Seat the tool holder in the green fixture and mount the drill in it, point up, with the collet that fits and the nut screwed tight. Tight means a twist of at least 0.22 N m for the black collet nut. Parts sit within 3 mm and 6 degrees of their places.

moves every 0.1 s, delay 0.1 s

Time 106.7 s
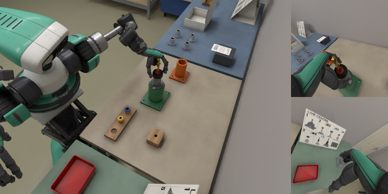C551 R412618302500600500554500416096t515488623i521606624m504606625r487607622l472604602e336624303 L514658421517593466411500455056t515489625i524418625m506418625r490460566l478461559e473645504

Lt500496500i500505500m500505500
Li500505500m500505500
Lt500496500i500505500m500505500
Lt500496500i500501500m501500500
L499500500t500494499i500503499m500503499
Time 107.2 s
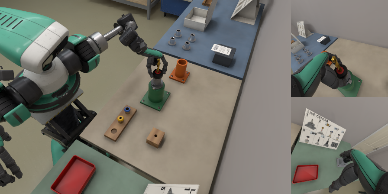C551 R412618302500600500554500416096t515488623i521606624m504606625r487607622l472604602e336624303 L514658421517593466411500454046t515485625i524424626m506424626r490460566l478461559e473645504

Lt501484497i499508499m500508498r500500498l501500498
Lt502474494i499514497m499514496r500500497
L500500501500504500500t502473493i498515497m500515496l501500497
L501500501500512500500t502471492i498517496m500516495r500500497
L502500501500517500500t502471493r500500497l500500498
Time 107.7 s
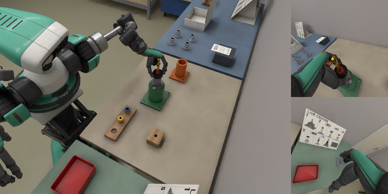C551 R412618301500600500554500416096t515488623i521606624m504606625r487607622l472604602e336624303 L514658421516593466409500459042t516483624i524425625m506425625r490460563l479461556e473645505

L502500501500518500500l500500498
L501500501500518500500r500500497l500499498
L501500501499518500500
L501500501499519500500t500470492i498515497m500514496r500499497l500499498
